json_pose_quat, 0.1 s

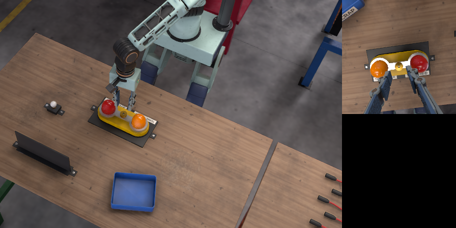R 501 -34 129, 2 1 -100, 11 -99 -1, 40. Camera 1472 436 1646, -55 -16 -82, -42 90 10
{"arm": {"position": [0.501, -0.034, 0.129], "rotation": [0.004, -0.999, -0.053, -0.010], "gripper": 0.040}}

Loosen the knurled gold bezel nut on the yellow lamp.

{"arm": {"position": [0.502, -0.033, 0.125], "rotation": [-0.004, -0.999, -0.049, 0.001]}}
